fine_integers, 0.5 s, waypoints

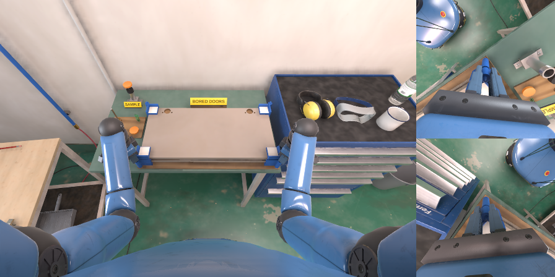R 487 -332 940, 0 0 -100, -72 70 0, 19. L 489 328 942, 0 0 -100, 73 69 0, 19. Base. Head 0 57. Camera 100 0 1703, 54 0 -84, 0 -100 0
48715,-33228,94044,-12228,28924,-34,1924,48918,32846,94188,12394,28848,-17,1923,0,0,0,-3,9983

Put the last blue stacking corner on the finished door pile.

48769,-33155,93103,-12271,28946,31,3523,48941,32800,93294,12390,28845,-18,3523,14,5,3,3,9981
